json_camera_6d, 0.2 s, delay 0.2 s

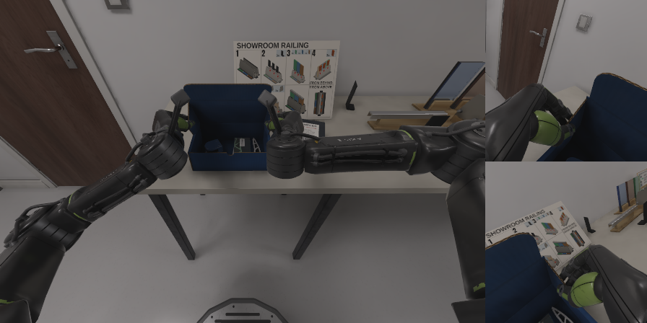R 81 -112 528, -39 -20 90, 84 -48 26, 0, tips 16 39 124, 21 57 126, 3 51 125, -12 49 120, -28 50 110. L -153 -113 525, 36 -21 91, 85 48 -22, 0, tips 15 -38 124, 20 -56 127, 4 -51 124, -12 -50 121, -28 -49 110. Base. Head 0 45. Camera 445, 0 -71 -71
{"right": {"position": [0.081, -0.112, 0.528], "rotation": [-0.381, -0.851, -0.361, 0.836, -0.484, 0.258], "gripper": 0.000, "thumb": [0.016, 0.039, 0.124], "index": [0.021, 0.057, 0.126], "middle": [0.003, 0.051, 0.125], "ring": [-0.012, 0.049, 0.120], "little": [-0.028, 0.050, 0.110]}, "left": {"position": [-0.153, -0.113, 0.525], "rotation": [0.390, -0.851, -0.352, 0.849, 0.480, -0.221], "gripper": 0.000, "thumb": [0.015, -0.038, 0.124], "index": [0.020, -0.056, 0.127], "middle": [0.004, -0.051, 0.124], "ring": [-0.012, -0.050, 0.121], "little": [-0.028, -0.049, 0.110]}, "base": [0.000, 0.000, 0.000], "head": [0.001, 0.785]}

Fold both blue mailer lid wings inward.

{"right": {"position": [0.080, -0.110, 0.532], "rotation": [-0.387, -0.853, -0.351, 0.831, -0.487, 0.269], "gripper": 0.000, "thumb": [0.014, 0.054, 0.118], "index": [0.021, 0.047, 0.122], "middle": [0.004, 0.047, 0.123], "ring": [-0.012, 0.049, 0.121], "little": [-0.028, 0.050, 0.110]}, "left": {"position": [-0.151, -0.110, 0.530], "rotation": [0.401, -0.851, -0.339, 0.841, 0.489, -0.233], "gripper": 0.001, "thumb": [0.014, -0.035, 0.124], "index": [0.020, -0.058, 0.127], "middle": [0.004, -0.053, 0.124], "ring": [-0.012, -0.053, 0.121], "little": [-0.028, -0.052, 0.110]}, "base": [0.000, 0.000, 0.000], "head": [0.001, 0.784]}
